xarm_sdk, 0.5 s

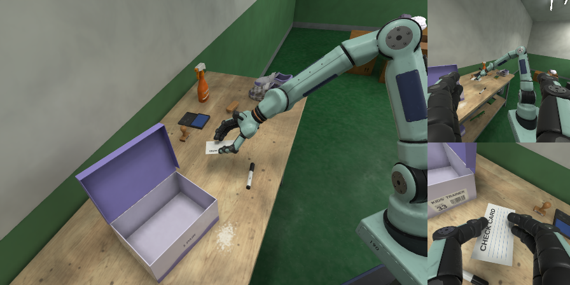R 500 -689 152, 69 -28 -67, -25 -96 14, 43, tips 0 -33 176, 15 27 176, -15 38 178. L 390 66 538, -21 -98 -7, -97 19 16, 152, tips 0 92 177, 15 -91 178, -15 -91 178. Camera 764 23 843, -23 -71 -67, -93 36 -6
right.set_servo_cartesian([499.7, -689.2, 152.5, 168.4, -46.7, -6.0])
right.set_gripper_position(241)
right.move_thumb(0.0, -33.2, 175.6)
right.move_index(15.2, 26.6, 176.1)
right.move_middle(-15.2, 38.2, 178.5)
left.set_servo_cartesian([389.8, 65.7, 537.6, 113.6, -80.0, -35.3])
left.set_gripper_position(850)
left.move_thumb(0.0, 92.1, 176.6)
left.move_index(15.2, -90.6, 178.0)
left.move_middle(-15.2, -90.6, 178.0)

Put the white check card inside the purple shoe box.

right.set_servo_cartesian([554.9, -608.2, 181.9, 169.0, -46.0, 1.3])
right.set_gripper_position(154)
right.move_thumb(0.0, -26.0, 173.5)
right.move_index(15.2, 26.2, 176.0)
right.move_middle(-15.2, 27.9, 176.4)
left.set_servo_cartesian([389.8, 65.9, 537.6, 113.7, -80.0, -35.3])
